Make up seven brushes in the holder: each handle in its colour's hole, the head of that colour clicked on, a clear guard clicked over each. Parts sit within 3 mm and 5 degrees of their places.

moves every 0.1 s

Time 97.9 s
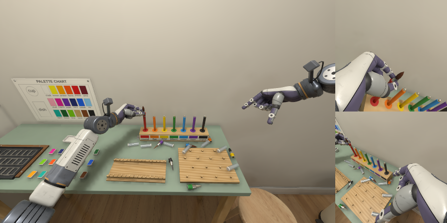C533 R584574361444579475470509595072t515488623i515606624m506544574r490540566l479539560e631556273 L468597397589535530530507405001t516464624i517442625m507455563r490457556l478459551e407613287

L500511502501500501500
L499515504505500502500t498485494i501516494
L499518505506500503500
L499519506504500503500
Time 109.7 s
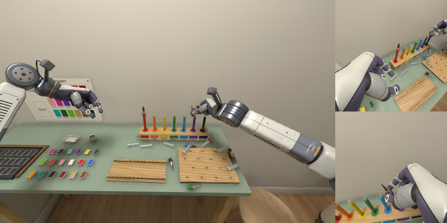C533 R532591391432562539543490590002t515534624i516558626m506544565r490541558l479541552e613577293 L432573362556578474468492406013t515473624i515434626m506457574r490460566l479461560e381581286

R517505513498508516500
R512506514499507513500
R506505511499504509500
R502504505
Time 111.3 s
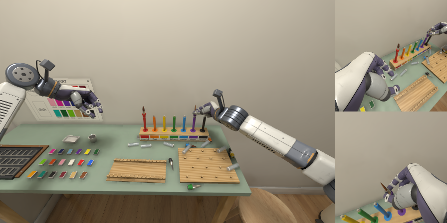C533 R536595396428554545551497586001t516535624i516558626m506544565r490542558l479541552e611583292 L432573362556578474468492406013t515473624i515434626m506457574r490460566l479461560e381581286

Rt500512496i502490496m500501498r500501499l500501499
Rt500513496i502488496r500501499
Rt500514495i502487495
R501503500500500502500t500517494i502484494r500501499
R502502500500500506500
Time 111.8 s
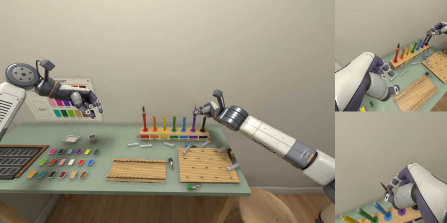C533 R536595396428553545551497586001t517535624i516558626m506545563r490543557l478542551e612583292 L432573362556578474468492406013t515473624i515434626m506457574r490460566l479461560e381581286

R503504500501500506500
R502509500503500502500
R500513499505500498500
R499516499507500496500
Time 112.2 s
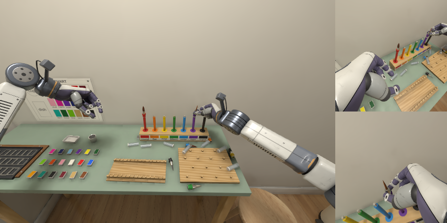C533 R536596396426548547551495586001t519536624i516558626m506545563r490543556l478542551e612587290 L432573362556578474468492406013t515473624i515434626m506457574r490460566l479461560e381581286

R498518499507500495500t497515494i503483494
R498520499506500495500e498513495
R499519500504500496500t496514495i503482493m500500499
hold
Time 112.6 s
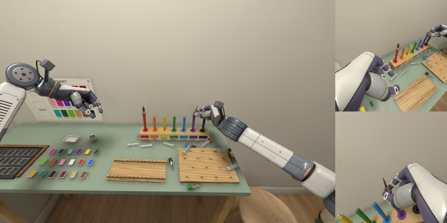C533 R536597396428546552550483585000t522538623i516559626m506545563r490543556l478542551e612591289 L432573362556579474468492406013t515473624i515434626m506457574r490460566l479461560e381581287

R499516502497500499500
R499512502493500501500
R500510502492500502500
hold
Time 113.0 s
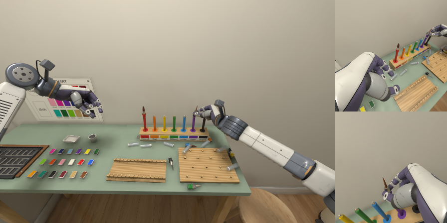C533 R536597396427547550550487585000t522537623i516559626m507545562r490543556l478542551e612589289 L432573362556579474468492406013t515473624i515434626m506457574r490460566l479461560e381581286

hold
hold
R497513501499500499500
R495514501501500498500
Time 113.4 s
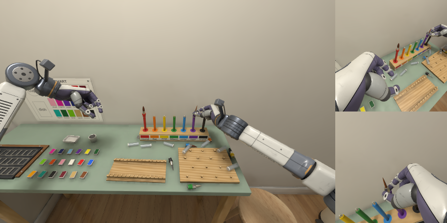C533 R536597396427546550550486585000t522537623i516559626m507545562r490543556l478542551e612589289 L432573362556579474468492406013t515473624i515434626m506457574r490460566l479461560e381581286

R494516500501501497500
R494517500501500497500
R494518500
R494518500498500499500
